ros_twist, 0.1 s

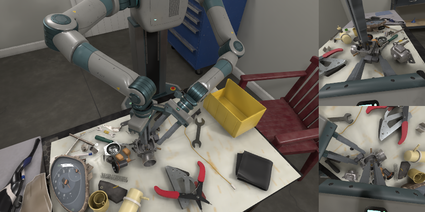R 676 -374 111, 0 0 -100, 62 -78 0, 14. L 645 -316 48, 15 -83 -53, -98 -18 0, 54. Camera 1120 -538 815, -60 30 -74, 44 90 1

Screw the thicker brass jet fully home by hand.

right_twist: {linear: {x: 0.001, y: 0.002, z: 0.006}, angular: {x: -0.02, y: 0.00, z: 1.99}}
right_gripper: {position: 0.014}
left_twist: {linear: {x: 0.000, y: 0.000, z: 0.000}, angular: {x: 0.00, y: 0.00, z: 0.00}}
left_gripper: {position: 0.048}
